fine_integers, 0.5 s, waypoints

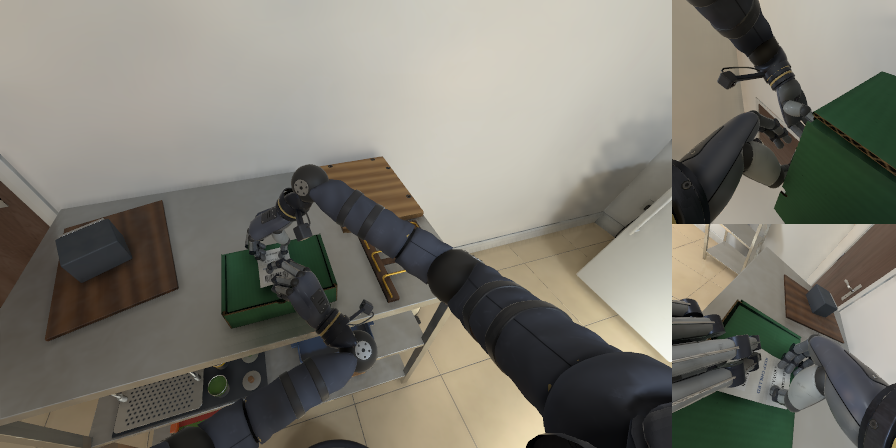R 555 73 89, 3 0 -100, 6 100 1, 28, tips 17 25 124, 21 68 125, 4 68 125, -12 70 121, -27 72 109. L 473 60 108, 56 79 -26, -40 -2 -91, 30, tips 19 -25 124, 24 -69 126, 6 -69 125, -10 -40 66, -22 -39 59. Base. Head -9 46. Camera 129 -13 609, 69 -11 -72, -16 -99 0
55466,7270,8929,888,31098,87,2804,1699,2502,12402,2123,6767,12491,412,6845,12498,-1225,6966,12138,-2736,7183,10918,47299,5981,10762,-16400,8361,-2047,2953,1918,-2464,12408,2421,-6944,12556,639,-6890,12482,-985,-4050,6557,-2153,-3909,5910,0,0,0,-1636,7990

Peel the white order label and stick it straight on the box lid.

55476,7066,7973,919,31145,82,2656,1467,2628,12366,2098,6758,12504,412,6863,12505,-1228,6960,12142,-2741,7148,10917,44293,7317,12494,-16594,9081,-1652,3934,976,-1491,12413,2419,-6951,12554,637,-6898,12478,-991,-4048,6527,-2131,-3910,5912,-10,0,0,-1616,7990
